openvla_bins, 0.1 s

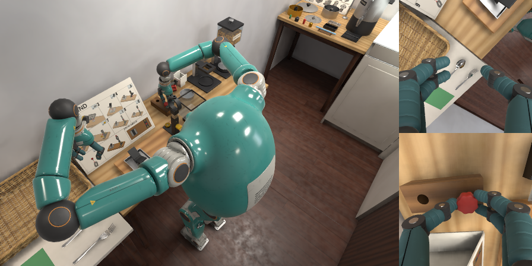R -188 -169 1384, -5 62 79, 72 57 -40, 22, tips 0 -19 145, 12 20 146, -12 21 146. L -396 81 879, -4 61 79, 99 10 -2, 44, tips 0 31 146, 12 -30 147, -12 -30 147. Base. Camera 1059, 4 -62 -79

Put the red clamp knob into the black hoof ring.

128 123 108 128 127 126 14 128 128 128 128 128 128 128 127 128 128 128 128 128 128 128 89 128 128 128 128 128 128 128 128 128 128 128 128
